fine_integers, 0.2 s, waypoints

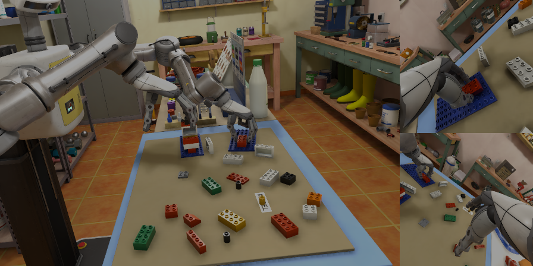R 499 -354 227, 0 0 -100, 100 0 0, 104, tips 9 -10 133, 25 112 135, 7 113 135, -11 113 131. L 730 -67 38, 0 0 -100, -98 21 0, 25, tips 15 -30 134, 26 -71 135, 7 -72 135, -11 -46 60. Base. Camera 575 -1170 520, 0 93 -37, 99 -4 -9
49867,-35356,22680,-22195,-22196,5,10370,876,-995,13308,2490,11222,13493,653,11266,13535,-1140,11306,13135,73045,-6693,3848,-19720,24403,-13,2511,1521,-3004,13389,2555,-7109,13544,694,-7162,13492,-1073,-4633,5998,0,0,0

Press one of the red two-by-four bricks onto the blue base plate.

49884,-35366,22674,-22196,-22198,-6,10370,877,-993,13308,2491,11221,13493,655,11266,13535,-1140,11305,13136,73038,-6714,3107,-19746,24381,13,1000,1921,-6904,11740,2290,-5022,12755,613,-5269,12692,-1069,-4557,6056,-14,-15,-1
